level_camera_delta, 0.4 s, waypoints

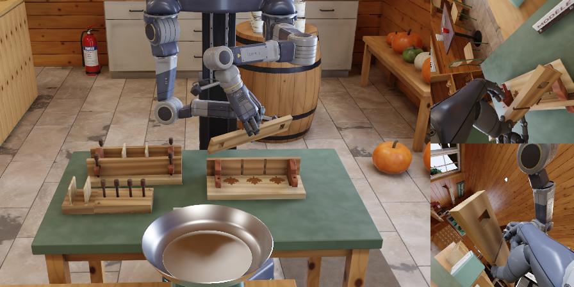R 131 711 1571, -12 35 -93, 22 -91 -36, 36, tips 14 12 124, 14 80 125, 6 45 62, -10 43 56, -22 41 51. L 100 664 1518, 24 78 57, -47 -42 77, 47, tips 15 -16 124, 24 -78 125, 6 -78 125, -10 -40 66, -21 -39 59. Base. Camera 895, 0 43 90, 100 0 0

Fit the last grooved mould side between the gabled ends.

R500500500500500500485t502533493i505468492m500500500r500500500l500500500 L508524517500497498490t500495500i500505500m500505500r500500500l500500500 B500500500
